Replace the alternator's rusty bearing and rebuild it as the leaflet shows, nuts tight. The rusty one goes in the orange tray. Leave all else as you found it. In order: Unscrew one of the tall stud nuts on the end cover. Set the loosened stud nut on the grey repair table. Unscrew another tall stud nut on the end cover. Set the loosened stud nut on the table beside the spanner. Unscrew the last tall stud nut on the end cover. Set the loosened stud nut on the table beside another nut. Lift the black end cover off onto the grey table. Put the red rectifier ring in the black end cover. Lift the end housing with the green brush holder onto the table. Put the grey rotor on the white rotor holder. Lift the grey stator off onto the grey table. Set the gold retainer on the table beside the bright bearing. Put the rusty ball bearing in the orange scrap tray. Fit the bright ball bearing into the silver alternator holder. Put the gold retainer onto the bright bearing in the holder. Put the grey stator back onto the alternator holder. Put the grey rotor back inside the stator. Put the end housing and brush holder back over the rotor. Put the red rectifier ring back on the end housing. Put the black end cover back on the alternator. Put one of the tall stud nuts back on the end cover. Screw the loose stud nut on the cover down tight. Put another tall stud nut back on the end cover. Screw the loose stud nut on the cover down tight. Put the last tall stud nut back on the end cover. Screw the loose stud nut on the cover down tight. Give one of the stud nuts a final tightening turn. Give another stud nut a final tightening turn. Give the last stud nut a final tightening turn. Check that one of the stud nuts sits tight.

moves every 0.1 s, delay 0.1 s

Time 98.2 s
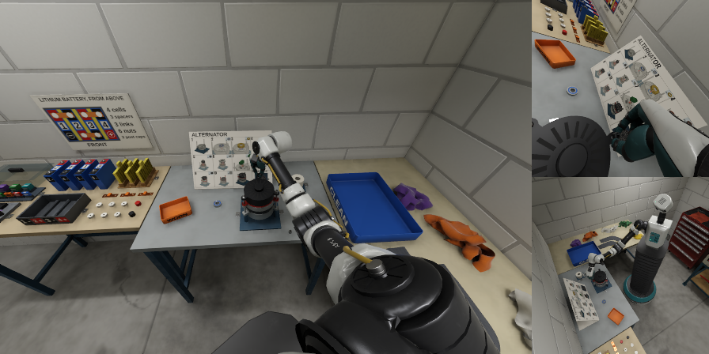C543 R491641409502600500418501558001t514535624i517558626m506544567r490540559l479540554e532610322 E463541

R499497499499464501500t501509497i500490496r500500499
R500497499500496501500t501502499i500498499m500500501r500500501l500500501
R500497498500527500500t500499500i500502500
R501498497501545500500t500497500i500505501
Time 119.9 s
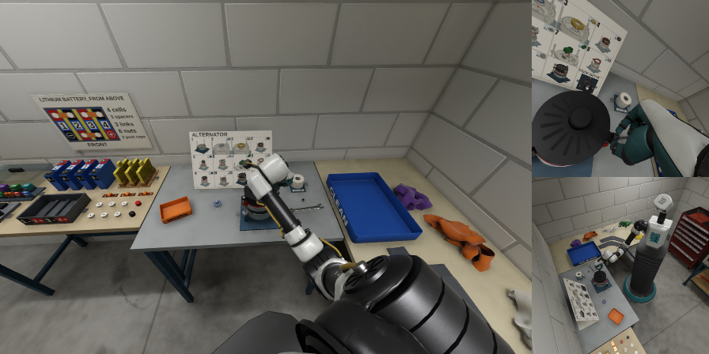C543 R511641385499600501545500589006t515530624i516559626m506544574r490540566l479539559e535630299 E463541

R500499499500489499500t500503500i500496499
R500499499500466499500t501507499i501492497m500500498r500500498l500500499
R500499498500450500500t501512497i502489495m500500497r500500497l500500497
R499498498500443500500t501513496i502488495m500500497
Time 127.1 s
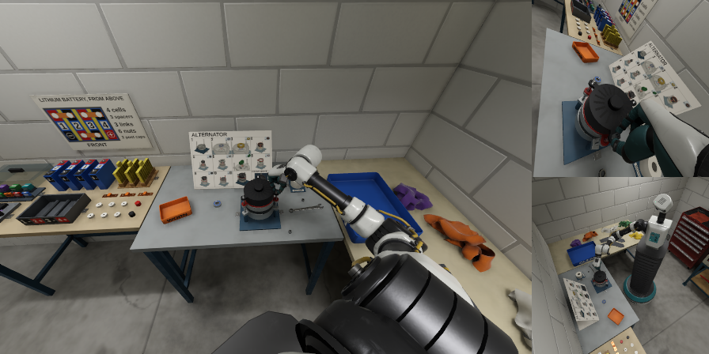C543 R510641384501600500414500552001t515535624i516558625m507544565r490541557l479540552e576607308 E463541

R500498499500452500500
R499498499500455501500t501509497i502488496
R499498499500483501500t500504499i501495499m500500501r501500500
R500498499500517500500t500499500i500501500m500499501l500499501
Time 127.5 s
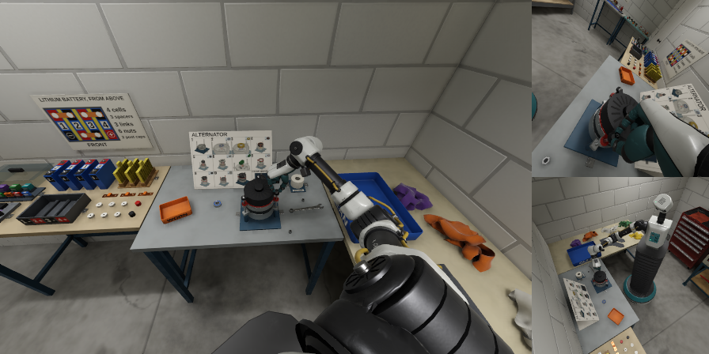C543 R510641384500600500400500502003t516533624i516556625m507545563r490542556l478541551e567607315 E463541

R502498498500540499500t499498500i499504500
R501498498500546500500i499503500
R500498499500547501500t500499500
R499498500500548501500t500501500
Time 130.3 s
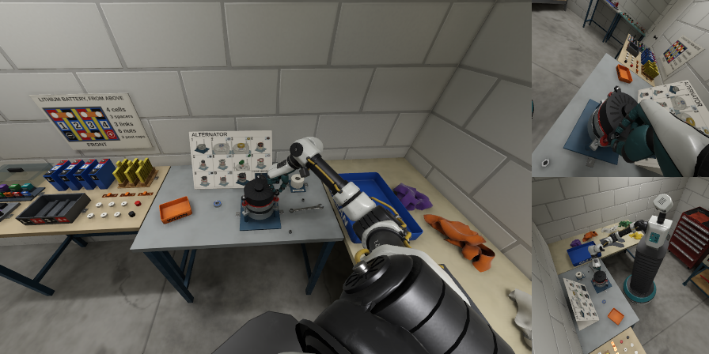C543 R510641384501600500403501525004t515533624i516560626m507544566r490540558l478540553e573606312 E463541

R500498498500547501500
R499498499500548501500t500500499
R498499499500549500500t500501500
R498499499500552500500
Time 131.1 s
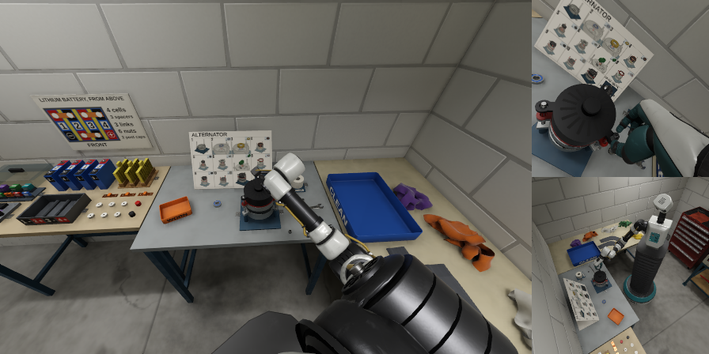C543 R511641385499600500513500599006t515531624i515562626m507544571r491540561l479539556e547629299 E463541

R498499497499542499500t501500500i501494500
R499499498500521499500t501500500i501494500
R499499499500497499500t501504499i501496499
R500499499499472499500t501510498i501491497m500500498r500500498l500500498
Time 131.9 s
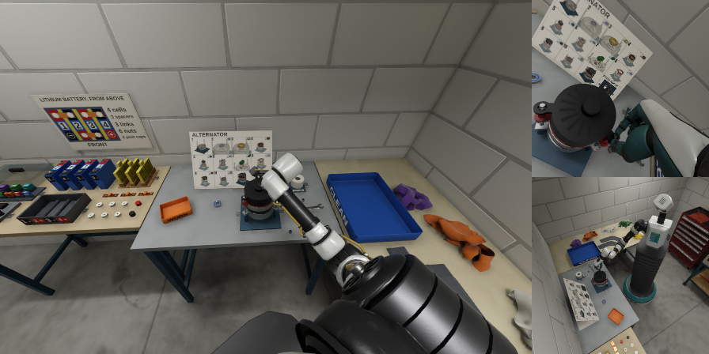C543 R511641385501600500476500597001t516534624i516557625m506544571r490540563l479540557e561623301 E463541

R498498498500446501500m500500497l500500498
R498498499499449501500m500500497r500500497l500500498
R499498499499451501500
R499498499500453501500t501513496m500500497r500501497l500501498
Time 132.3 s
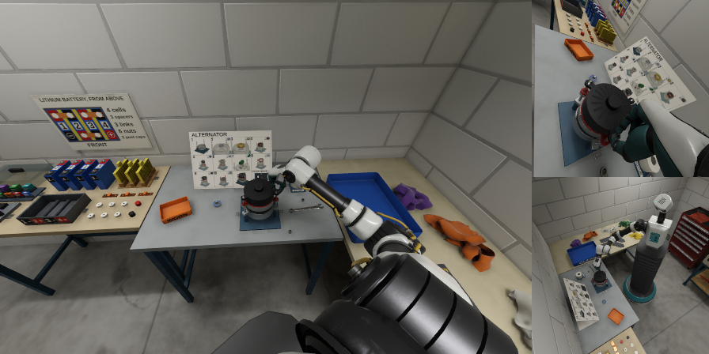C543 R510641384501600500418501557001t515535624i516558625m506544568r490540559l479540554e575608308 E463541

R499498499500453500500
R500498499500451500500m500500497r500501498l500501498
R499498499500469501500t500507498i501493498m500500499r500500499l500500499
R499498499500504501500t500499500i500499500m500500502r500499501l500499501
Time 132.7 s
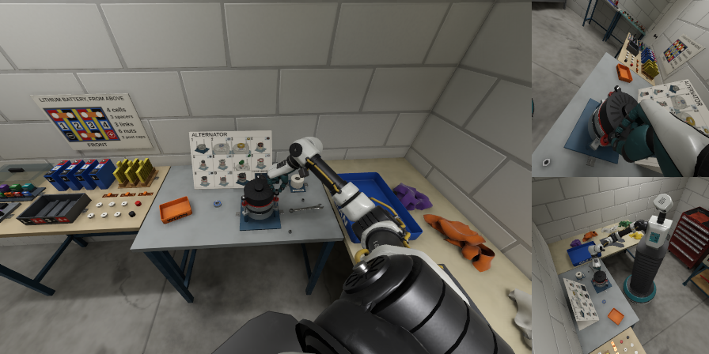C543 R510641384500600500400500502002t515534624i516558625m506545565r490541557l478541552e567607315 E463541

R501498499500533500500t500498500i500502500m500500502
R501498498500544500500t500497500i500504500
R500498498500546501500
R499498499500547501500t500499500
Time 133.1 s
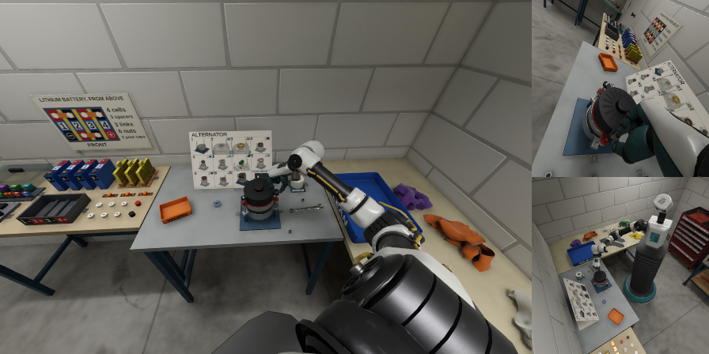C543 R510641385500600500415500552007t515531624i516562626m506545567r490540559l478540553e576607309 E463541

R498498499500548500500
R498499499500551500500
R499499500500554500500i499501500m500500502r500500502l501500502
R500499500500557500500m500498504l500500503
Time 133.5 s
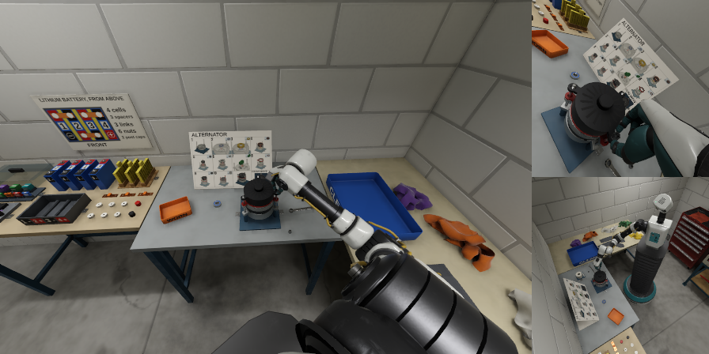C543 R510641385499600500469500595007t515531624i516562626m506545568r490540559l478540554e564621301 E463541

R499499499500559499500m500499505r500501504l500500503
R499499498499556499500m500499504r500500504l500500503
R498499497499545499500r500500504
R498499498499529499500m500501502r500500502
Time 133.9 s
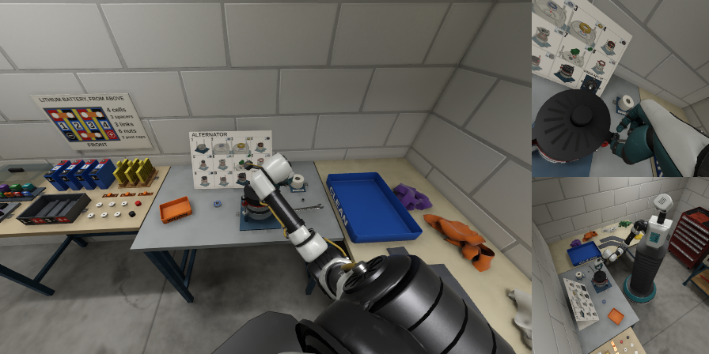C543 R511641385499600501541500591007t515531624i515563626m506543573r490540564l478540558e536630299 E463541

R499499499499514499500m500501501r500500501l501500501
Rr500500501
hold
Rr500500501l500499501
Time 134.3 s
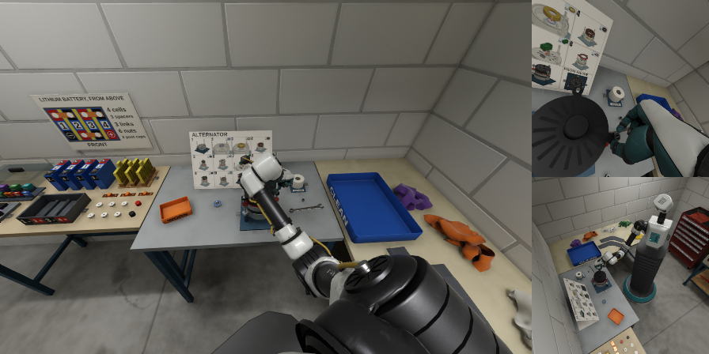C543 R511641384500600500552500585007t515531624i515563626m506544574r490540565l479540558e531630300 E463541

R499498498t500504500i501494500m500500501
Rt500505500
Ri501494500
R500499499500499500500t500501499i500497499
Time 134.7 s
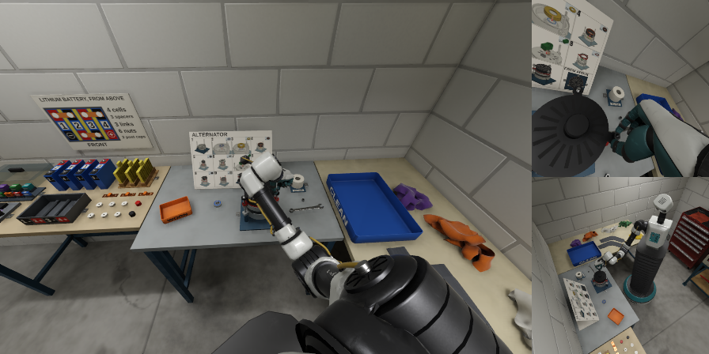C543 R511641384500600500552500585003t515533625i516559626m506544574r490540566l478539559e531630300 E463541

R500499499500497500500t501506498i501493497m500500499r500500499
R500499499500490500500t501512496i502488495m500500497r500500497l501500498
R499498499501480500500t501515495i502486495
R500498499501465500500t501515495m500500497r500500497l501501497
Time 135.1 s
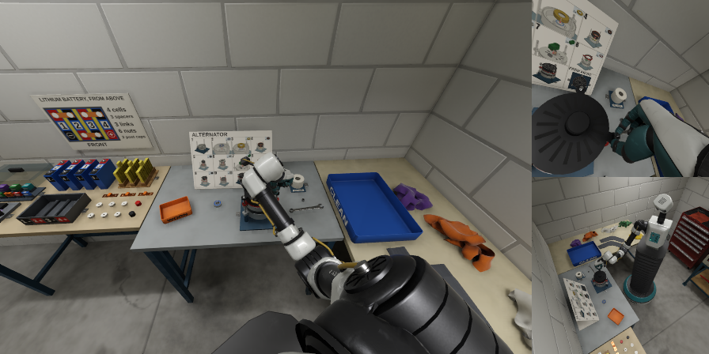C543 R511641384500600500540500592001t515534624i516557625m506544572r490540564l479539558e536630299 E463541

R500498499500451500500m500500497r500500497
R500498499500443500500m500500497l501500498
R499498499500442500500m500500497r500500497l500500498
R499498499500446501500
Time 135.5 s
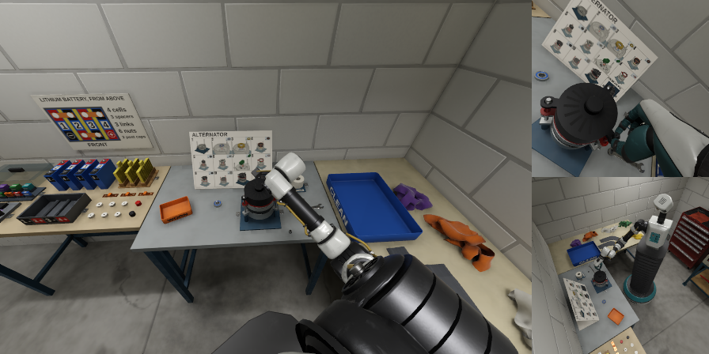C543 R511641385501600500468500595001t516534624i516557625m507544569r490540561l479539555e564622302 E463541

R498498498500449501500m500500497r500501497l500500498
R499498498500450501500
R499498499500452501500t501513496i503486495m500500497r500501498l500501498
R499498499499454500500
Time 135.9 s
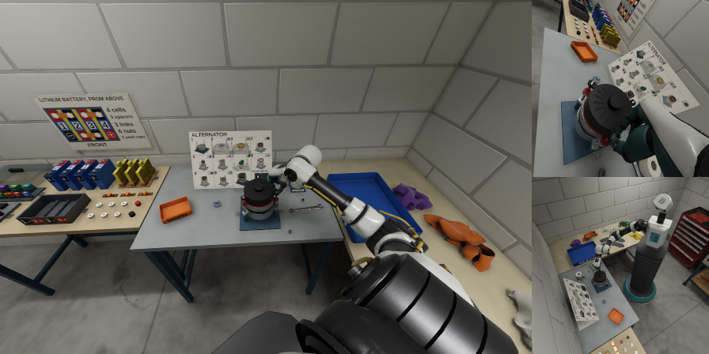C543 R510641384500600500415500552001t515535624i516558626m507544566r491541558l479540553e576607308 E463541

R499498499499453500500m500500497r499501498
R499498499500454500500t501511497i501487496r499501499l500501499
R499498498500480501500t501504499i500495498m500501500r500501500
R500498498500514501500t500499500i500501500m500500502r501499501l500500501
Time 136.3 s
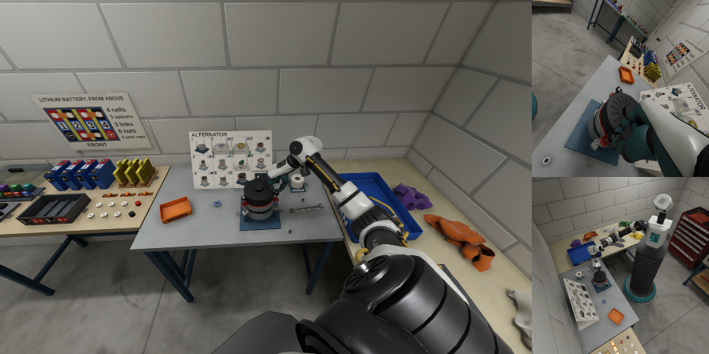C543 R510641384500600500400500502002t515534624i516557626m507544563r490542556l478541552e567607315 E463541

R501499498500538500500t500498499i500504500l500499501
R501498498501545500500t501498500i500504500
R500498499501546500500
R499498500500548500500t501500500
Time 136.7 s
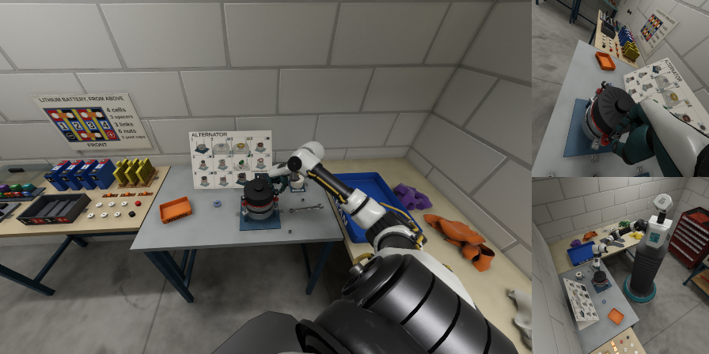C543 R510641384500600500417500556007t515532624i517563626m507544565r491541557l478540552e576607308 E463541

R498499500500550500500t500501500
R498499499500553500500i499500500
R499498499500555500500t500499500m500499503r499500503l500500502
R499498499500557500500m500498504r499499504l500500503
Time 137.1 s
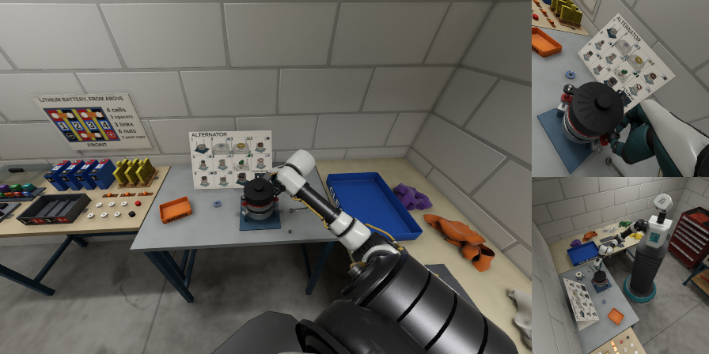C543 R510641385499600500475500597006t515532624i516563626m507544566r491541558l478540553e562623301 E463541

R499499499500559499500t500501501i500497500m500500508r499499508l501499507
R498500498500552499500t500504501i500494500r500500506
R498499498499540499500t500499500i500494500
R499499498499518499500i500493500
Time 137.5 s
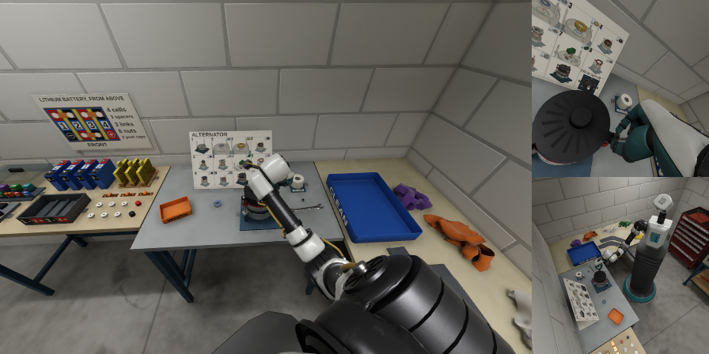C543 R511641384499600501544500590004t515532625i516559626m507544573r490540566l479539560e535630299 E463541

R499499499499494499500t501506498i501495498
R500499499500470499500t501512497i502490496m500500499r500500498l500500498
R500499499500453500500t501517496i502486494m500500497r500500497
R499498498500444500500t501517495i502486494l501500497
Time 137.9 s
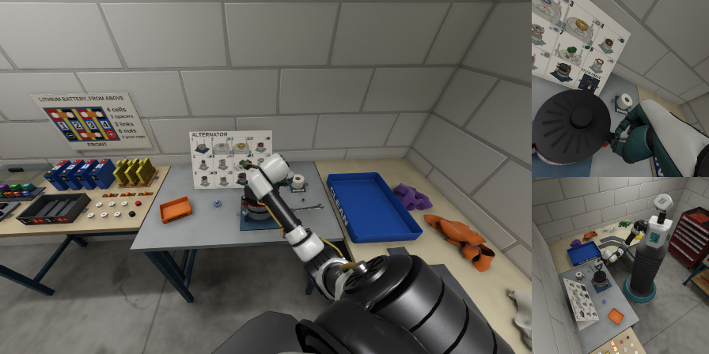C543 R511641385500600500514500599002t515533624i516556625m507544573r490540564l479539558e546629299 E463541

R499498498500441500500m500500497r500500497
R499498499500443500500m500500497r500500497l501501497
R499498499500446501500m500500497
R498498499499449501500t500514496m500500497r500500497l500500498
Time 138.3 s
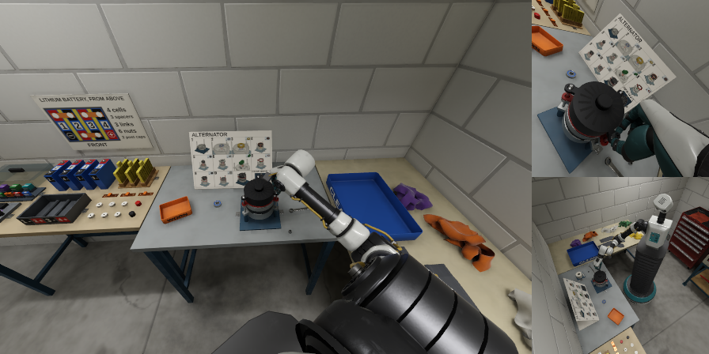C543 R510641385501600500440500580001t516535624i516558625m507544569r490540561l479540555e572614304 E463541

R498498499500451501500m500500497l500500498
R499498499500453501500i503485495m500500497r500501497l500500498
R499498499500453500500
R499498499500451500500t501513496i502486495m500500498l500500498
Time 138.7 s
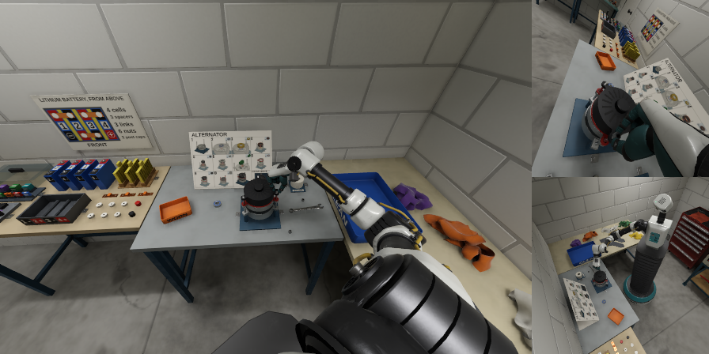C543 R510641385501600501403501526001t515536624i516559626m507544565r490541558l479540553e572606312 E463541

R498498499499473501500t500506498i500492497m500500499l500500499
R499498499500508501500t500499500i499500500m500500501r500499501l500500501
R500498499500535500500t500498500i500503500
R501498498500544500500t500497500i499505500
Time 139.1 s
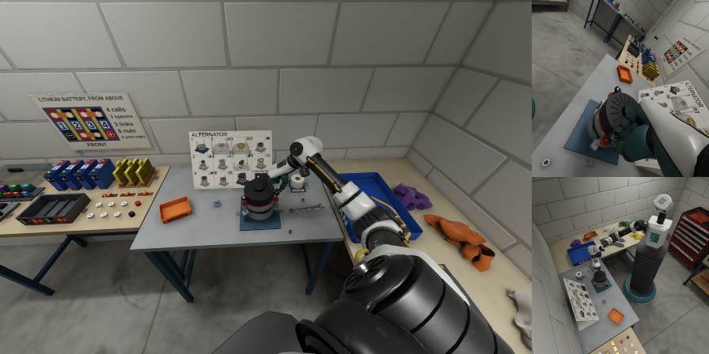C543 R510641384501600500403501524003t514534625i516560626m507544565r491540558l479540553e572606312 E463541

R500498498500546501500
R499498499501547500500
R498498499501549500500
R498499499500552500500m500500502r500500502l500500501
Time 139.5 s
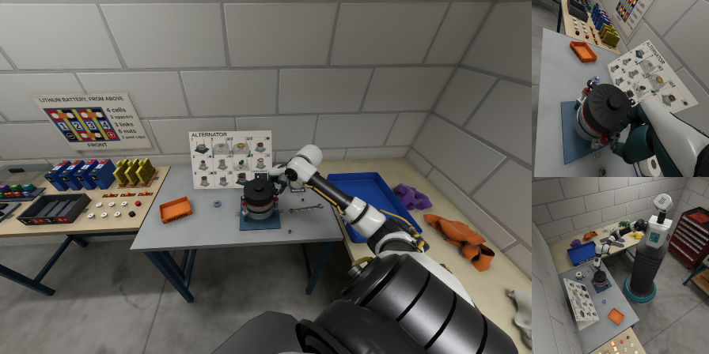C543 R510641384500600500438500578007t514531625i515563626m507544566r491540559l479540553e574612305 E463541

R499499499500555500500l500500502
R499499500500557500500r500501504
R499499499500560500500m499500502r500500504l500500502
R499499498499554499500t501506500i501494500m499499507r500500505l501499505
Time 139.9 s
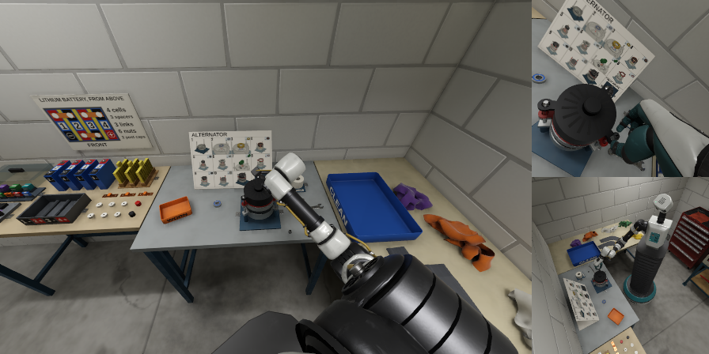C543 R511641385499600501511499599008t514531625i515563626m507544568r491540562l478540555e548629299 E463541

R498499497499543499500t501501500
Ri501494500
R499499499499499499500i500495500
R500499499499475499500t500507498i501493498m500500499l500500499
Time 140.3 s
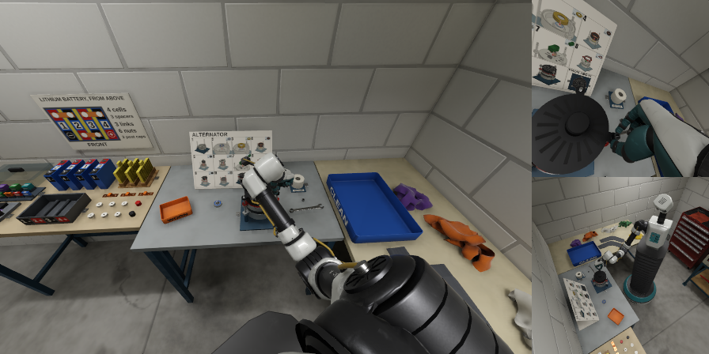C543 R511641384500600500544500590004t515532625i516558626m506543574r491540566l479539560e535630299 E463541

R500499499500456500500t501513497i502489496m500500497r499500497l500500498
R499498499500445500500t501517495i503486494l500500497
R499498498500441500500m500500497r500500497
R498498498500443500500m500500497r500500497l501501497
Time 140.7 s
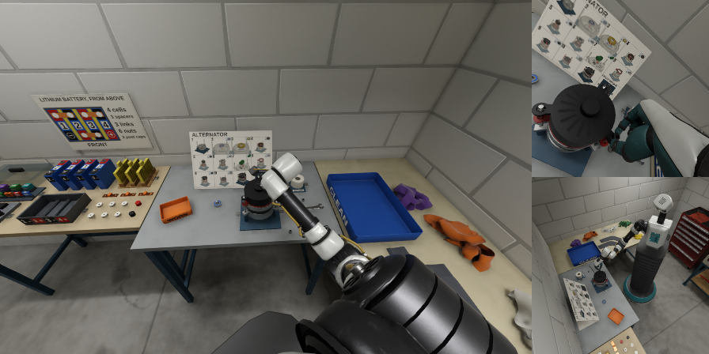C543 R511641385501600500477500597001t516534624i517557626m506543571r490540563l479539557e560624301 E463541

R498498498500446501500m500500497
R498498499500448501500m500500497r500500497l501501498
R498498499500451501500m500500497r500500497l500500498
R499498499499453501500
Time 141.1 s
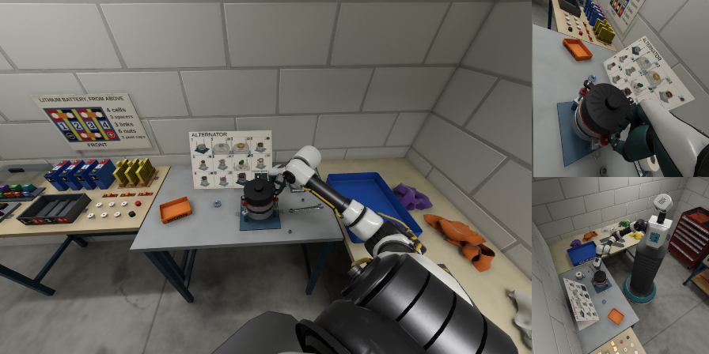C543 R510641384501600500419500559001t515535624i517558626m506543567r490540560l479540554e576608308 E463541

R499498499499453500500m500500497r500501497l500500498
R499498499500451500500
R498498498500467501500t501507498i500492497m500500499r500500499
R499498498500501501500t500501500i500499500m500500501r500499501l500500501
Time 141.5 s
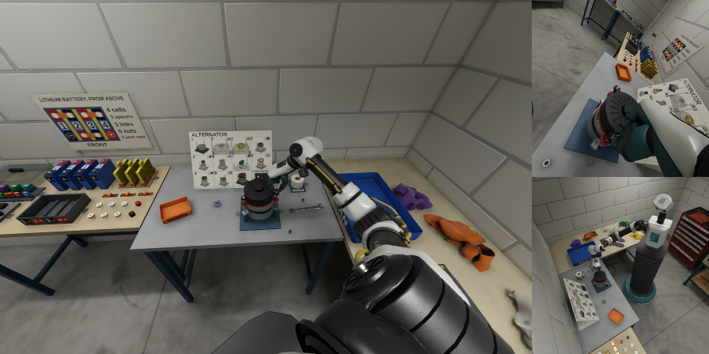C543 R510641384500600500400500502001t515535624i517558626m506544565r490541557l479540552e567607315 E463541

R500498499500531500500t500498500i500502500m500500502
R501498498500543500500t500497500i500505500r500500501
R500498498500545500500
R499498499501547500500t500499500
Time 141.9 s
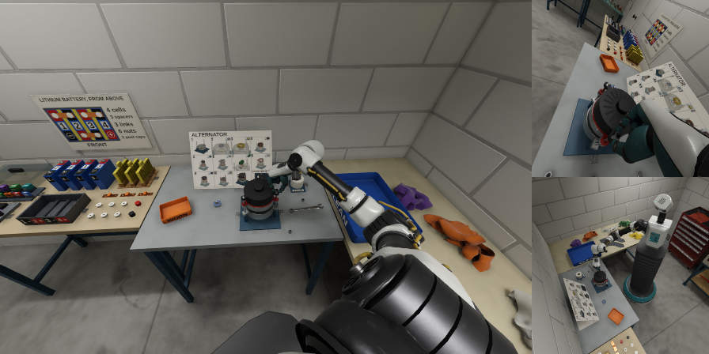C543 R510641384501600500413501550006t514532624i517562626m506544567r490540559l478540553e576607309 E463541

R499498500501549500500
R499499499500552500500i500501500r500500501
R499499499500554500500i499501500m500500502r500500502l501499502
R499498499500557500500t501499500i499500500m500501504l500499504
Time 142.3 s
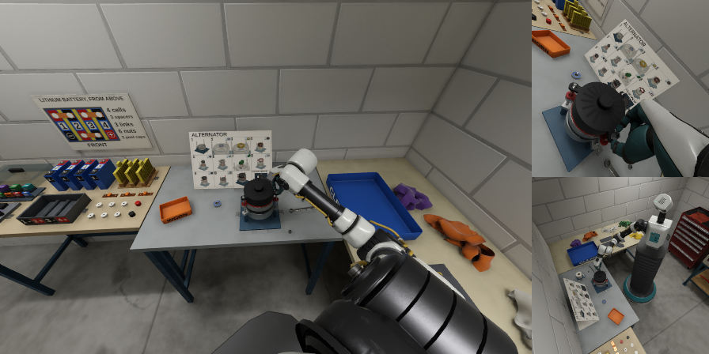C543 R510641384500600500467500594007t514532624i516563626m506543567r490540559l479540554e565621302 E463541

R499499499500559500500m500501504r500501504
R498499498500556499500m500501503r500500504l500500504
R498499498499546499500m500500502r500500504l501500502
R498499498499531499500m500500502l501500502
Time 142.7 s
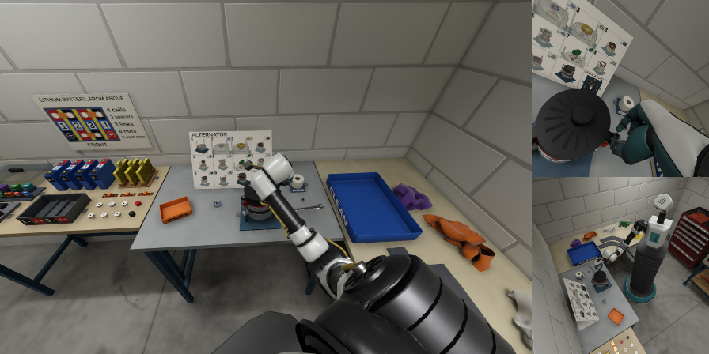C543 R511641384499600501540500592008t515531624i516563626m506544571r491540564l479539559e537630299 E463541

R499499499499516499500
R500499498m500500502r499500501
hold
Rm500499501r500500501
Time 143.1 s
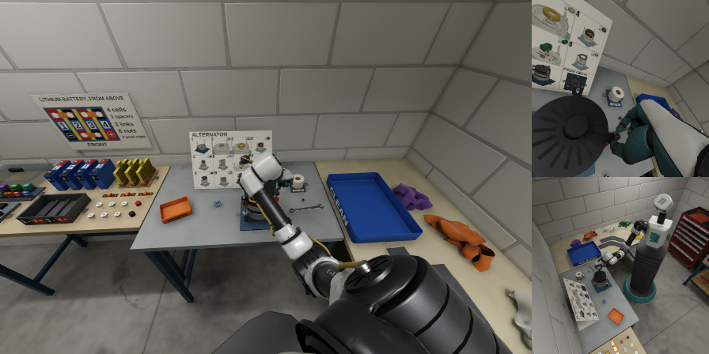C543 R511641384500600500552500585008t515531624i516563626m506544574r490540566l479539560e531630300 E463541

Rt500504500i500496500
Rt500505500i500494500
R499498499500499500500t500505500i500494500
Rt499500500i501494500
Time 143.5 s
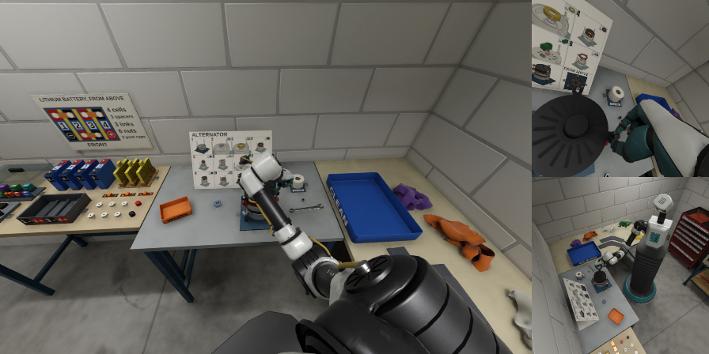C543 R511641384500600500552500585002t515534625i516559626m506543574r490540566l479539560e531630300 E463541

R500499499500498500500t500505499i501494498r500500499
R500499499500491500500t501511497i502489496m500500497r500500497l500500498
R499499499500481500500t502516495i503486494l500500497
R499498499500469500500m500500497r500500497
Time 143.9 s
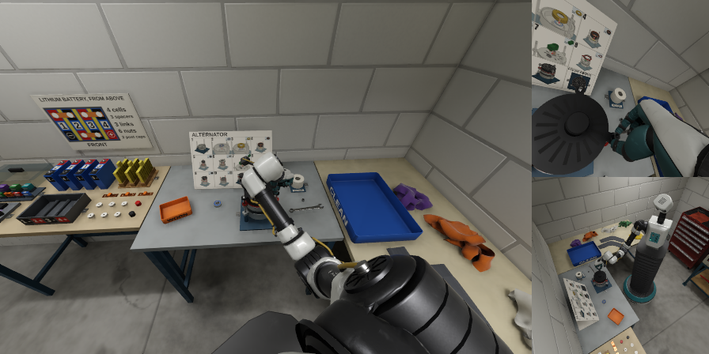C543 R511641384500600500541500591001t515534625i516557626m506543572r490540564l479539558e535630299 E463541

R500498499500457500500t502516494i502485494m500500497r500500497l501501497
R500498499501451500500t503516495m500500497r500500497
R499498499500448501500t503515495m500500497r500500497l501501498
R498498499500448501500m500500497r500500497l500500498
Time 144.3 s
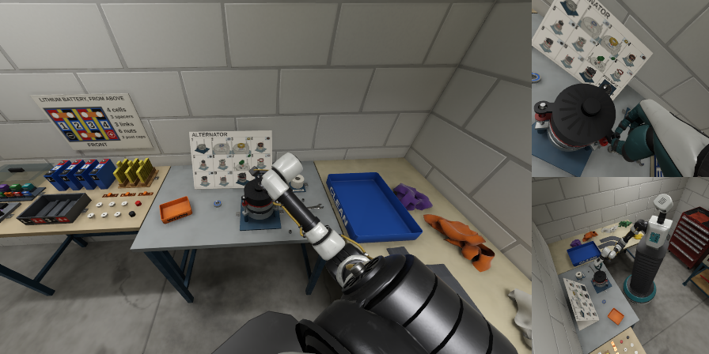C543 R511641385501600500477500597001t515535624i516557625m506544568r491540560l479540555e560624301 E463541

R498498499500449501500
R498498498500449501500m500500497r499501498l500500498
R499498499500452501500
R499497499500458501500
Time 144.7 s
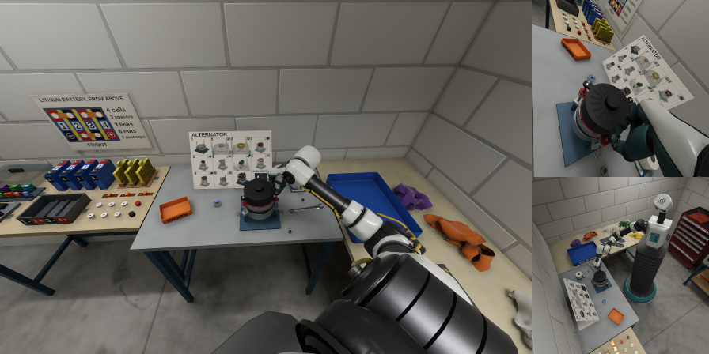C543 R510641384501600500420500559001t514535624i516558626m507544565r490541558l479540553e576608307 E463541

R499498499500464500500m500501498r500501499l500501499
R499497499500475500500
R499496499
R500495499500497501500r500501499l500501499
